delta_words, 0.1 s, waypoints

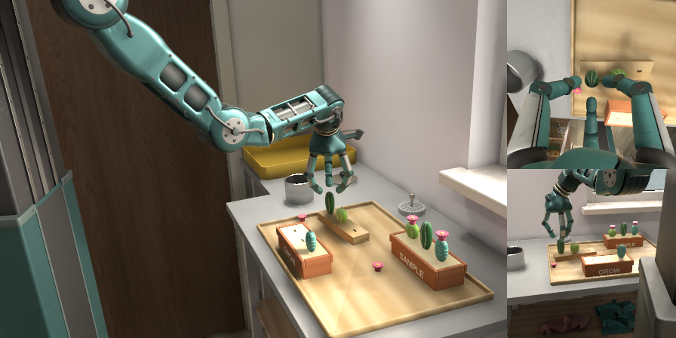R 150 489 1174, 0 100 0, -13 0 -99, 38, tips 0 -27 153, 24 14 152, -23 14 153. Base. Camera 595, -3 34 94, 100 9 0

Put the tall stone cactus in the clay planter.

R down 16 near 1 close 1i500500500m500500500 B500500500
